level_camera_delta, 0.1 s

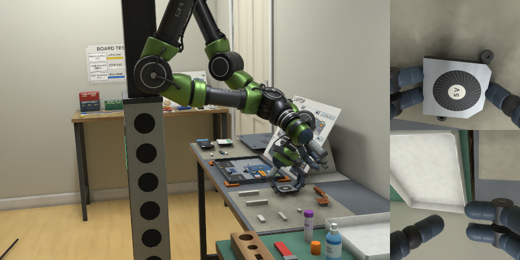R 337 355 1134, 55 82 -15, -10 25 96, 18, tips 0 -18 130, 12 17 131, -12 17 131. L 290 511 1401, 2 100 1, -97 2 -25, 54, tips 0 36 137, 12 -35 138, -12 -35 138. Base. Camera 1327, -1 20 98, 100 4 0

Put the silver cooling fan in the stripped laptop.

R500500500500500500500t500500501i500500500m500500500 L500497500500500500485t500495499i500503499m500504499
